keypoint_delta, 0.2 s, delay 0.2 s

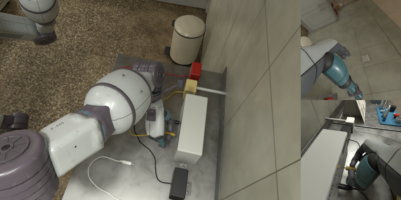R 101 789 333, 46 89 1, -31 18 -93, 0, tips 24 42 133, 28 68 135, 9 55 82. L -139 436 798, 93 -17 -32, -35 -19 -92, 119, tips 21 13 152, 30 -130 154, 6 -130 154. Camera 823, 4 85 52, 100 -4 0

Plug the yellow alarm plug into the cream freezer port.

R504501499502500504499501496t503521489i504481489m500501497 L500500500
